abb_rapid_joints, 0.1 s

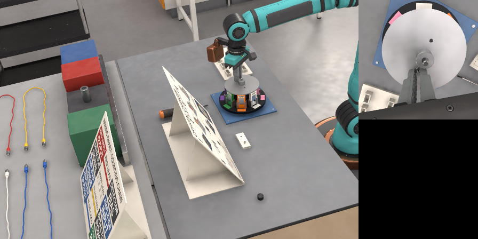R joints -10 -7 106 0 81 47, 575 95 968, 0 0 -100, 59 81 1, 8. Camera 632 1679 2041, 10 -78 -62, -99 -3 -12
MoveAbsJ [-10.4,-7.2,106.2,0.2,80.5,46.8], vmax, fine, tool0;
g_MoveTo 7.6;

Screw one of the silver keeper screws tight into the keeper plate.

MoveAbsJ [-10.3,-7.2,106.3,0.1,80.7,48.0], vmax, fine, tool0;
g_MoveTo 0.2;
